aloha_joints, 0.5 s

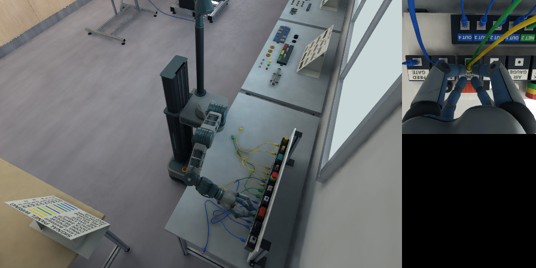R joints 44 41 65 62 -75 10 -82, 543 -566 180, 96 -1 -29, 21 71 67, 20, tips 0 -21 157, 21 0 157, 0 19 156, -19 0 157. Torso joints 577. Base. Camera 497 -1027 1385, -25 54 -81, 91 41 -1
[0.762, 0.719, 1.135, 1.079, -1.315, 0.180, -1.440, 0.13, 0.000, -0.021, 0.157, 0.021, 0.000, 0.157, 0.000, 0.019, 0.156, -0.019, 0.000, 0.157, 0.577, 0.000, 0.000, 0.000]

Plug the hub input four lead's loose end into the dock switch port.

[0.762, 0.714, 1.143, 1.074, -1.310, 0.177, -1.442, 0.16, 0.000, -0.022, 0.157, 0.022, 0.000, 0.157, 0.000, 0.022, 0.157, -0.021, 0.000, 0.158, 0.577, 0.000, 0.000, 0.000]
